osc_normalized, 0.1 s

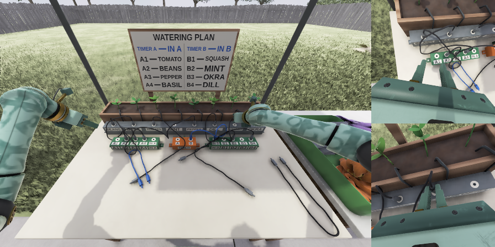R 683 -293 118, 71 -1 -71, 0 -100 1, 13. L 559 418 196, 46 -16 -87, -34 -94 -1, 34. Base. Head 0 43. Camera 159 0 574, 73 0 -68, 0 -100 0

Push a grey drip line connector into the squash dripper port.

[0.001, 0.000, -0.021, 0.000, 0.000, 0.000, 1.00, 0.000, 0.000, 0.000, 0.000, 0.000, 0.000, 0.38, 0.000, 0.000, 0.000, 0.000, 0.000]
